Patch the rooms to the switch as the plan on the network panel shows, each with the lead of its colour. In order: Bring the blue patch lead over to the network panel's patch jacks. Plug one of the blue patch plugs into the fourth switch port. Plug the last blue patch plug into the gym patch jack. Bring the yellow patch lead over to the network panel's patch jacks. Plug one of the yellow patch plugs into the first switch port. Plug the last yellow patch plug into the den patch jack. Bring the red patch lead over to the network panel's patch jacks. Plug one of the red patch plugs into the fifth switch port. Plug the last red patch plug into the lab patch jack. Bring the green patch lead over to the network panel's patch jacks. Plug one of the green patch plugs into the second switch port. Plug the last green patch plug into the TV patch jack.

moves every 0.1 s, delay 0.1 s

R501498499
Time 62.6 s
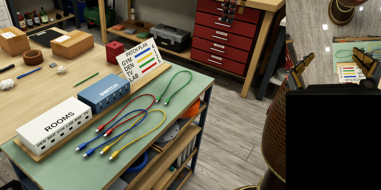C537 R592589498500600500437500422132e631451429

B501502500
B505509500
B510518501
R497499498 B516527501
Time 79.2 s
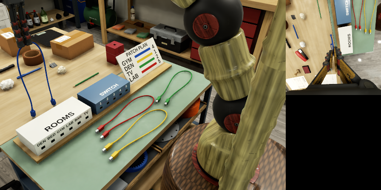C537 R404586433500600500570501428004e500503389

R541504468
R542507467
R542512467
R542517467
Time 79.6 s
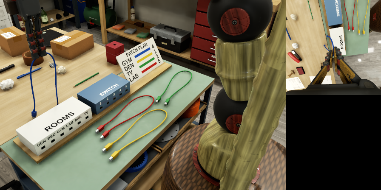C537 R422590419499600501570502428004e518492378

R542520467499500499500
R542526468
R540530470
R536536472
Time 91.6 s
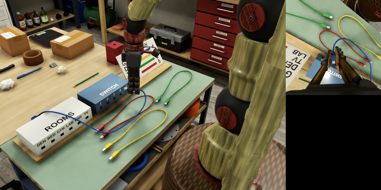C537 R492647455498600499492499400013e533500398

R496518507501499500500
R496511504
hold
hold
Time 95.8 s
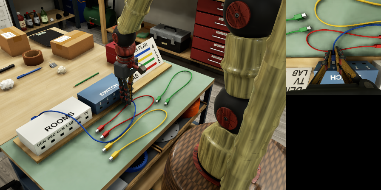C537 R484658454501600499439500420013e524506405

R495497504
R494497505
hold
hold
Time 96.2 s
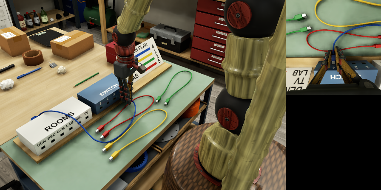C537 R484658454502600498439500421013e523507405

R496497503
R498497502
R502496501502496501500
R505496500501490501500
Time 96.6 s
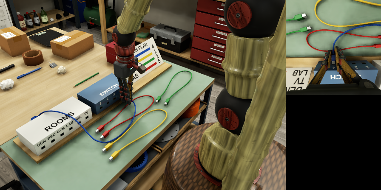C537 R484658454502600499439500421013e523507405

R508495501501481501500
R511497502500474500500
R511497505500470500500
R509497506500471500500
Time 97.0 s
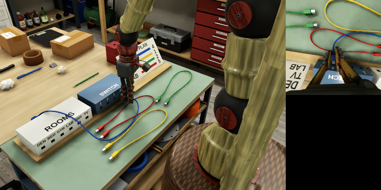C537 R486657455500600500460500408013e525505404

R506497505500477500500
R504498503500484499500
R503498501500492499500
R502498500500497500500
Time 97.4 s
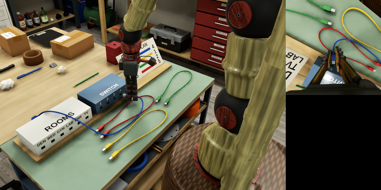C537 R489656457501600500492500400013e527505405

R501498499
hold
hold
R500499498500504500500
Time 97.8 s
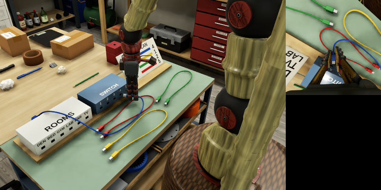C537 R489656457501600500495500400013e527505405

R499498497500510499500
R497498494500519497500
R496497492500525496500
R496498490499529496500
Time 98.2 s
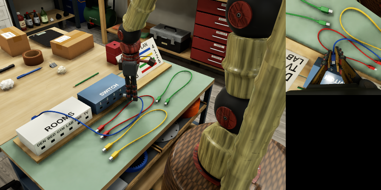C537 R489656456503600500481500402013e526505405

R496498490498529497500
R497498492498523498500
R498498495499515499500
R500498497499507499500
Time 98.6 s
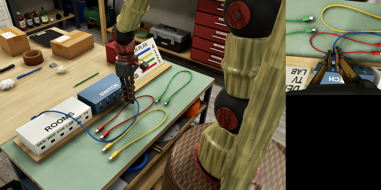C537 R487656453507600496446500416013e524506404

hold
hold
hold
R499500501
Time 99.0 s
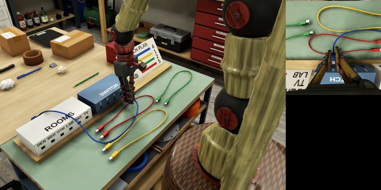C537 R487656452507600495441500419013e523506405

R497501503
R494502505
R493502506
R494501506
